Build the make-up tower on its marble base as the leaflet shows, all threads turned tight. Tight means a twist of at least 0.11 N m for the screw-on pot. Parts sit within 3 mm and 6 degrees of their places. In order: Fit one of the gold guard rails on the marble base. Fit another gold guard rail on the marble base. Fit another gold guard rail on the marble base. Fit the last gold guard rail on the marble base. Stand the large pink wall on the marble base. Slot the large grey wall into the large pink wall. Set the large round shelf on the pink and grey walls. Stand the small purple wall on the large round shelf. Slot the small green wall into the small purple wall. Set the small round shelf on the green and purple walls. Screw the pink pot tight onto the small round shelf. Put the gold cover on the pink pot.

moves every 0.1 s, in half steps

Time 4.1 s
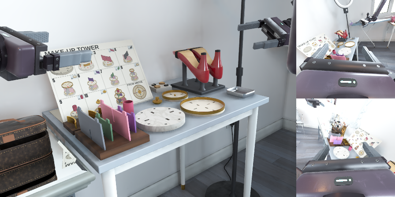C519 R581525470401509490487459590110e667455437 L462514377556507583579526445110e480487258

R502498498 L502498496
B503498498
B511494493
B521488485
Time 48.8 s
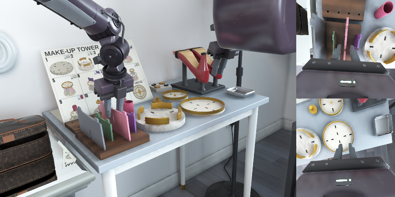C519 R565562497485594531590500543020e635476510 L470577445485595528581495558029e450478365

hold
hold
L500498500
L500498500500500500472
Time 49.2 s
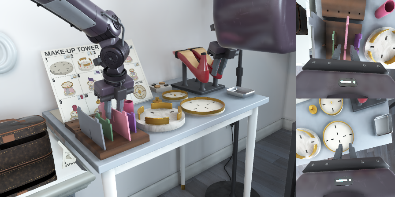C519 R565562497485594531590500543020e635475510 L470578445485595528581495558029e450479365

L502498500
hold
hold
hold
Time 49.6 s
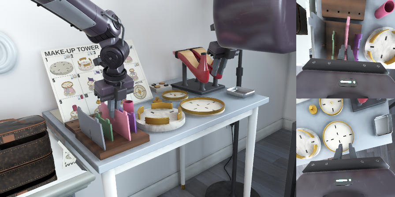C519 R565562497485594531590500543020e635475510 L470578445485595528581495558005e450478365

hold
L502494498
L502476500
L502454500
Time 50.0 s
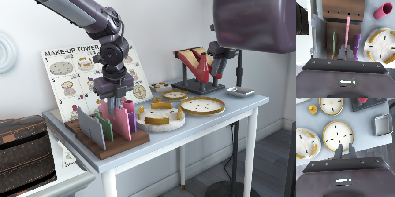C519 R564562497485594531590500543020e635475510 L470575445485595528581495558005e450478364

L504428498
L506406502500504500500
L521398514500526502500
L540406529500552502500
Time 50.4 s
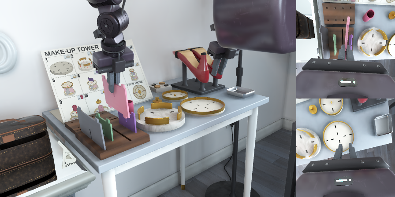C519 R565562497485594531590500543020e635475510 L473555447489595530588496546005e451475360

L558442545498570502500
L572480554498580502500e490472567
L576504556500582502500
L574510554502582502500
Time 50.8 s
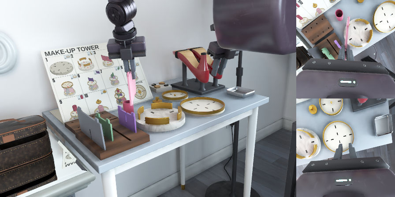C519 R565562497485594530590500543020e635476510 L488552459506595530599497488005e449470372

L576512551502582502500
L574516548502582502500
L570530548502578502500e510494595
L565546544502572500500e516502596
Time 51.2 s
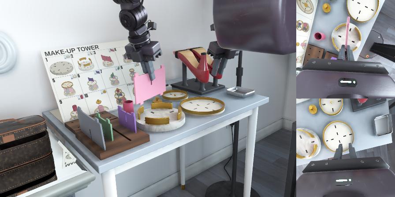C519 R565562497485594531590500543020e635476510 L503557470521595522575499434005e450468392

L546558530502554500500e516514576
L525560514502534500500
L510546503502516500500
L502530498
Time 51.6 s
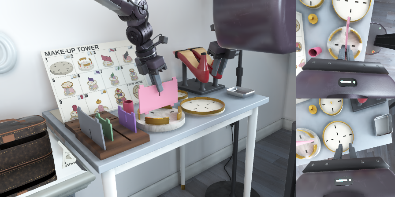C519 R565562497485594530590500543020e635475510 L508569473526595518558499419005e453472404

L500514496
hold
L500498498
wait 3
L500498498
L498498498
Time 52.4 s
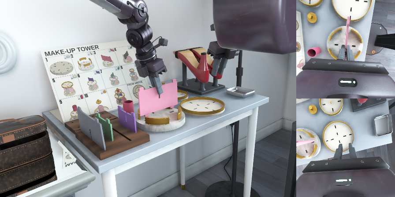C519 R565562497485594531590500543020e635475510 L508570473526595518558500419005e453473404

hold
hold
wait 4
L502506496
L504514496
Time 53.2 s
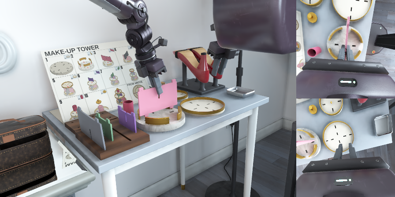C519 R565562497485594531590500543020e635475510 L508571473526595518558500419005e453473404

L502518496502500500500
L500516498
L500516498
L502516498
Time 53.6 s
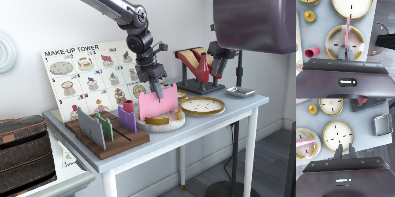C519 R565562497485594531590500543020e635475510 L508575473526595519558500419005e453475405

L502510498
L500502498
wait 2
L500498498
hold
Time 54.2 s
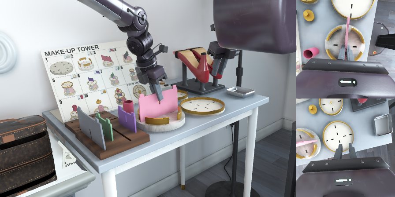C519 R565562497485594530590500543020e635475510 L508576473526595519558500419005e453476405

hold
hold
L502500498500500500523
hold
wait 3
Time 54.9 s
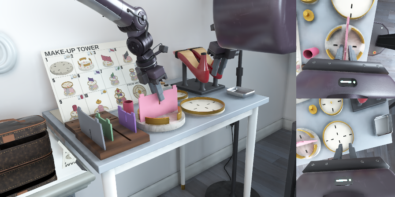C519 R565562497485594531590500543020e635475510 L508576473526595519558500419023e453476405

hold
hold
hold
L500488498
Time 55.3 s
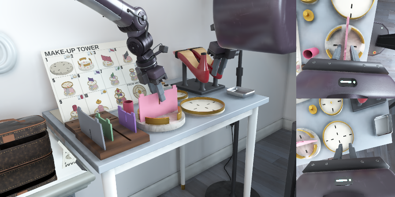C519 R565562497485594531590500543020e635475510 L508576473526595519558500419028e453476405

L500464498
L498436498500498500500
L495410494500494500500
L477404484500484500500
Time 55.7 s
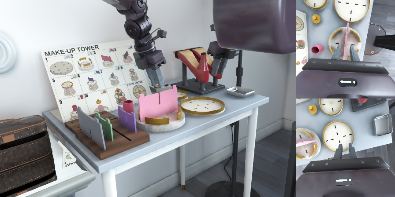C519 R565562497485594530590500543020e635475510 L507560472525595520561500421028e452470400

L445426465500462500500
L418458451500440500500
L406488446500426500500e491508397
L408506446500422500500
